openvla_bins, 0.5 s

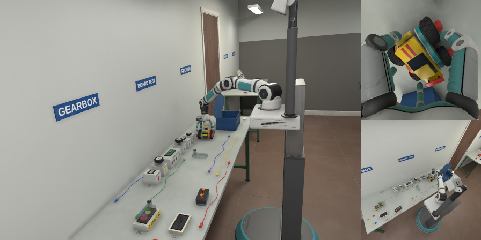R 230 85 2380, 8 96 28, 22 -29 93, 142, tips 0 -73 147, 69 -22 147, 50 65 145, -51 65 145, -70 -23 147. Base. Camera 843, -8 -96 -28

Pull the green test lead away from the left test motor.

126 100 120 128 128 128 209 128 128 128 128 128 128 119 121 130 137 121 131 129 128 128 128 128 128
